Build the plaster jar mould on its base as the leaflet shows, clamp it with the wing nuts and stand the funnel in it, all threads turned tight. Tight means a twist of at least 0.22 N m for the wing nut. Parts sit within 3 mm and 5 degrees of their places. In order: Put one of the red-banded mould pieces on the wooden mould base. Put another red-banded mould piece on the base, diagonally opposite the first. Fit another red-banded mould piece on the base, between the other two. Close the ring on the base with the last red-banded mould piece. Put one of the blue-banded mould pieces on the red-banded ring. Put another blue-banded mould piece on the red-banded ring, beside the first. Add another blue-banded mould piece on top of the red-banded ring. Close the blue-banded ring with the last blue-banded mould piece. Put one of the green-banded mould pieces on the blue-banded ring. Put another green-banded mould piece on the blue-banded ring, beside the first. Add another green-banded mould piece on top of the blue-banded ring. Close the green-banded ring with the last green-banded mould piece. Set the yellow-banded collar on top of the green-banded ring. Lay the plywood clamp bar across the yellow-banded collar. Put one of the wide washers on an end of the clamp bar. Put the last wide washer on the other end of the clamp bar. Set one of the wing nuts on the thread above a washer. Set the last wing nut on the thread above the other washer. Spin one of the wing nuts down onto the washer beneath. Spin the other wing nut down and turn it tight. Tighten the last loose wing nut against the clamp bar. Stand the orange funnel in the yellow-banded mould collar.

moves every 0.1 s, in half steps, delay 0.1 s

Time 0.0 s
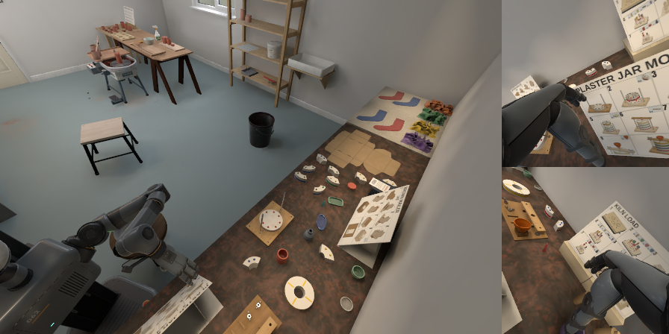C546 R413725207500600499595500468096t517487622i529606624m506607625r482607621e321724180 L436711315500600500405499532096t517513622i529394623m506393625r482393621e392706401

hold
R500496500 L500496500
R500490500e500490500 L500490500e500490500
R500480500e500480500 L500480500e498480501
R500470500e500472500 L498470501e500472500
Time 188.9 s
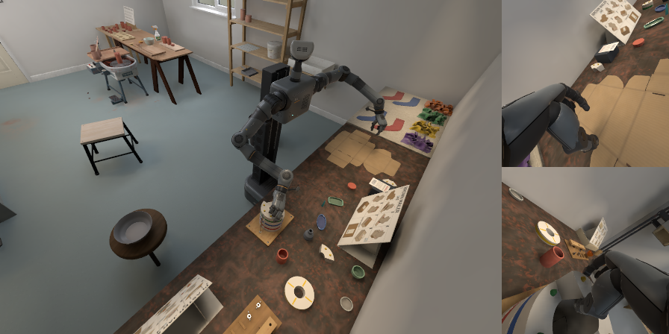C546 R535741396467591474488469406023t516520623i526573625m506545564r486543556e488694492 L749735584499600495470504595031t516486623i526422625m506456575r487460566e676653651

Rt500498500i500501500
Rt500495500i500504500m500500502r500499502
Rt501492500i501509499m500499505r500499505
Ri501507500m500500506r500497506
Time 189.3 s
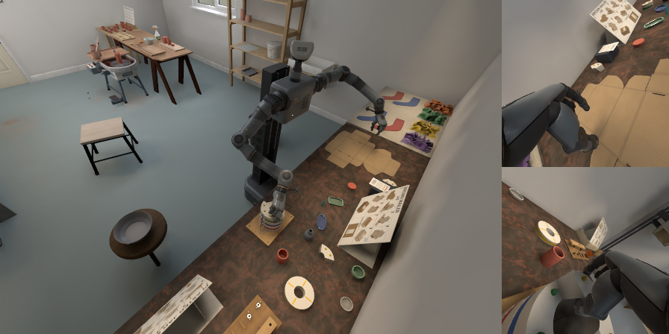C546 R535741396467591474488469406028t516516623i526577625m506545565r487542558e488694493 L749735584499600495470504595031t516486623i526422625m506456575r487460566e676653651

Ri500503500m500500506r500498506
Rm500500506r500499505
Rt500500501
R500496500r500500502
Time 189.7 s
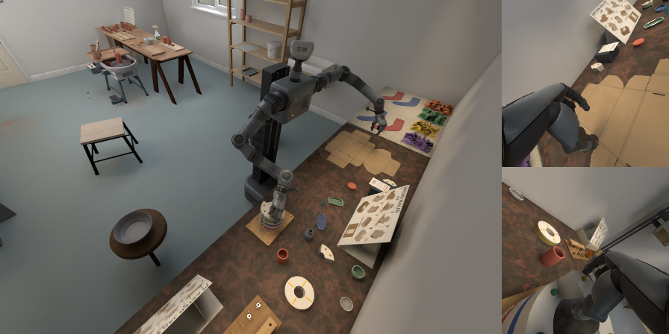C546 R535741396467591474488469406036t517511623i527582625m506544573r487540565e488694493 L749735584499600495470504595031t516486623i526422625m506456575r487460566e676653651

R500486502m500500501e495488497
R500474502
R500458500
R500446502502496500500
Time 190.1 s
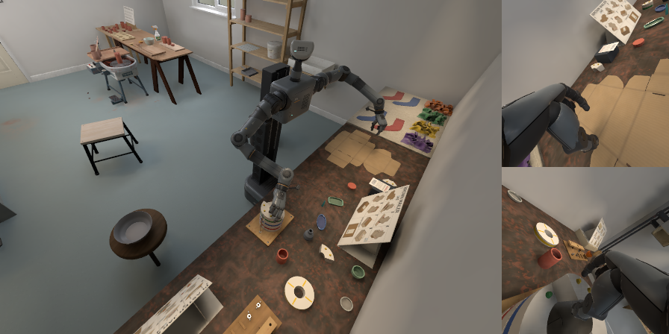C546 R535737396467591474488469406035t517511624i527581625m506544574r487540566e488693492 L749735584499600495470504595031t516486623i526422625m506456575r487460566e676653651

R503436504503488495500
R507428509507480493500
R524424527513468488500e462458515
R543422547516456486500
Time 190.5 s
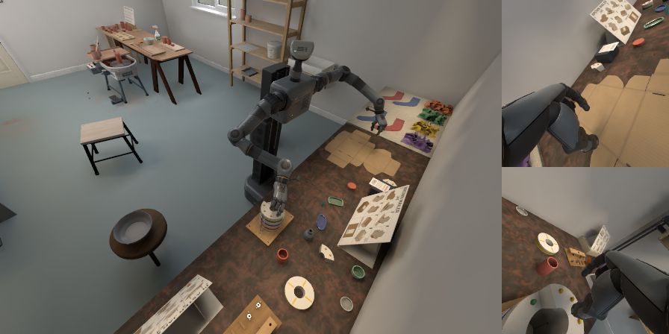C546 R537723397474593474497473404035t517511624i527581625m506544574r487540566e483687493 L749735584499600495470504595031t516486623i526422625m506456575r487460566e676653651

R561434566522446485500
R575448577526440484500
R579454578528440486500
R577458576529444490500e496472488
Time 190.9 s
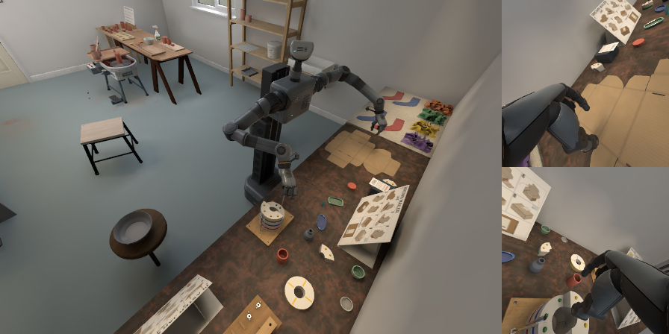C546 R551709412493599484535487407035t517511624i527581625m506544574r487540566e476680497 L749735584499600495470504595031t516486623i526422625m506456575r487460566e676653651

R570466567524456495500e503472479
R558478557516470496500e507482481
R542494543512482496500e508494487
R528510528508492499500
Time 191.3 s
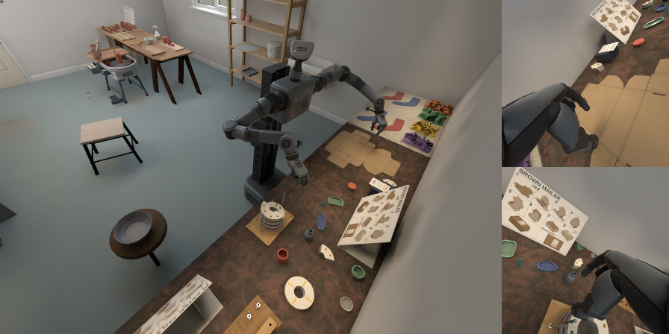C546 R566703426500600498560498420035t517511624i527581625m506544574r487540566e476675494 L749735584499600495470504595031t516486623i526422625m506456575r487460566e676653651

R516522516
R507526507
R502518502
R500506500
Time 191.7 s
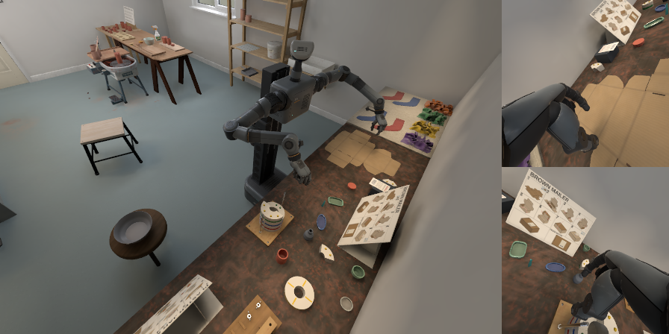C546 R569708430500600500562500421035t517511624i527581625m506544574r487540566e477675493 L749735584499600495470504595031t516486623i526422625m506456575r487460566e676653651

hold
hold
B500500502
B500500506
B500500513
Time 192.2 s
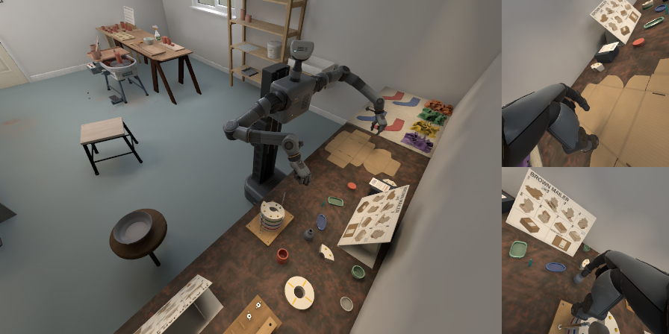C546 R569708430500600500562500421035t517511624i527581625m506544574r487540566e477676493 L749735584499600495470504595031t516486623i526422625m506456575r487460566e676653651

B499500521
R502500502500498500500 L500500502 B499500528
B499500534
L500500502 B499500539
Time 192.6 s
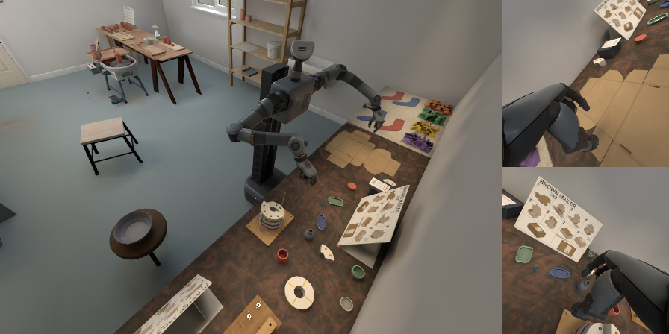C546 R580708431500600500568500426035t517511624i527581625m506544574r487540566e482676489 L749735597499600495464504593031t516486623i526422625m506456575r487460566e672653658

L500500502 B499500544
B499500550
R502498500 L500500502 B498500555
B498500560
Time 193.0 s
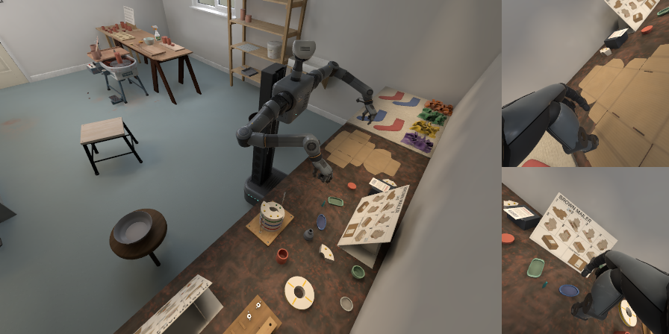C546 R601708435500600500577500437035t517511624i527581625m506544574r487540566e495676479 L745735624500600495451504587031t516486623i526422625m506456575r487460566e661653672

B498500565
B498500569
L500500502 B498500573
B498500576
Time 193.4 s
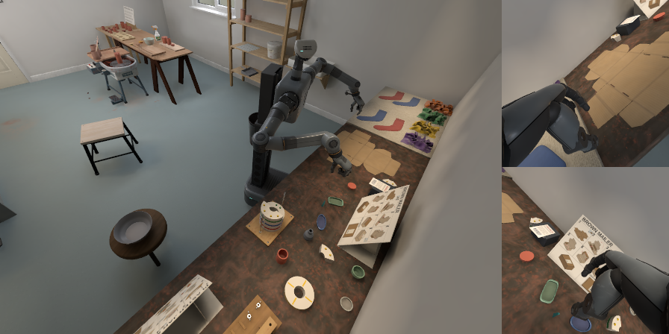C546 R630708446500600500588500453035t517511624i527581625m506544574r487540566e517676469 L733735660501600495435504576031t516486623i526422625m506456575r487460566e641653690

B498500579
R501500503 B497500582
B497500584
B497500585
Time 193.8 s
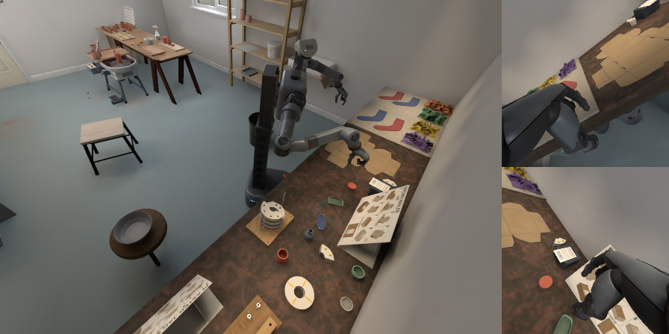C546 R661708467500600500597500476035t517511624i527581625m506544574r487540566e545675462 L709735699502600496419504558031t516486623i526422625m506456575r487460566e614653706

B498500585
B498500585
B497500584
B497500583
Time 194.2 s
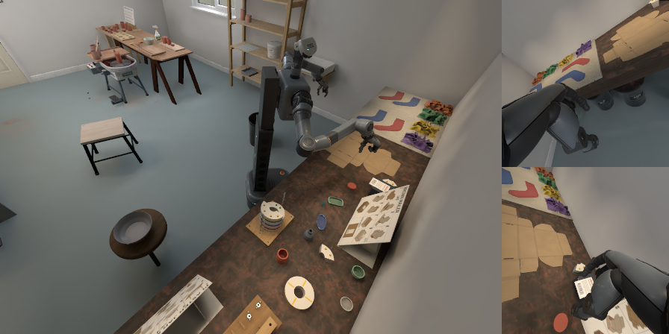C546 R687708496500600500600500501035t517511624i527581625m506544574r487540566e576675462 L674735734503600496406504535031t516486623i526422625m506456575r487460566e581653715

B497500582
B498500581
B498500578
B498500574
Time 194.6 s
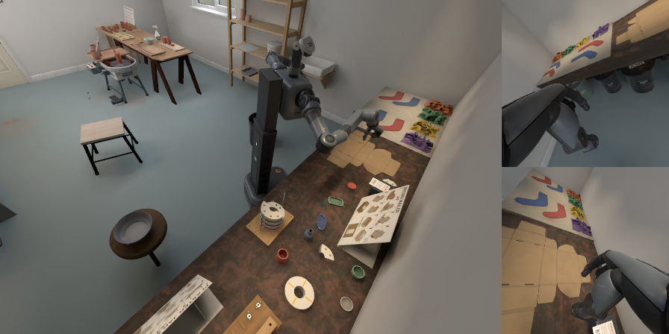C546 R702708526500600500597500523035t517511624i527581625m506544574r487540566e606675469 L639735755504600497401504514031t516486623i526422625m506456575r487460566e547653716

R501500497 B497500570
L499498498 B498500567
B498500563
B498500557
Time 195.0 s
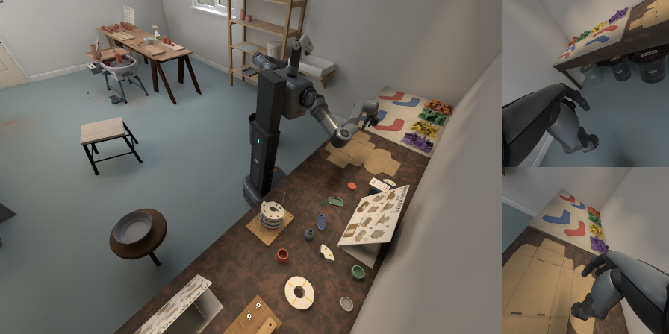C546 R712708561500600500589500546035t517511624i527581625m506544574r487540566e629675482 L595735768504600498401504490031t516486623i526422625m506456575r487460566e518653710

L502500499 B498500551
R499500498 B499500546
B499500541
L502500500 B499500534
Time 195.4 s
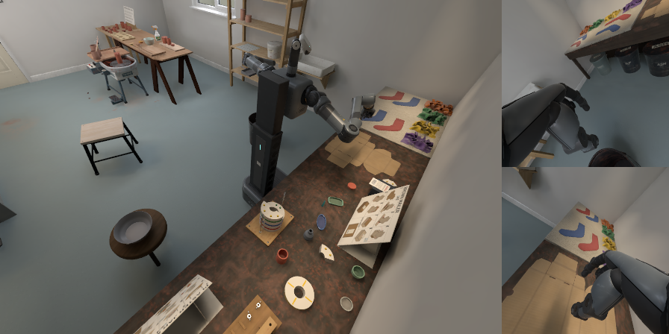C546 R713708585500600500581500559035t517511624i527581625m506544574r487540566e644675494 L566735772505600499403504475031t516486623i526422625m506456575r487460566e498653702

R500500498 B499500528
B499500521
B499500515
R502500498 L504500500 B499500508
